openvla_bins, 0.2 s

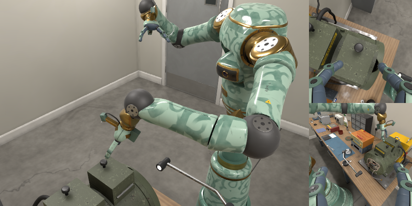R 0 -216 915, 15 83 -54, -97 3 -23, 83, tips 0 -50 96, 0 49 97. L -106 118 692, -42 67 61, 36 -49 79, 46, tips 0 29 96, 0 -28 97. Camera 1736, -1 -86 -51

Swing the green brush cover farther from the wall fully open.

128 128 128 128 128 128 255 128 128 128 128 128 128 120 139 139 127 128 128 143 128 128 128 128 128 128
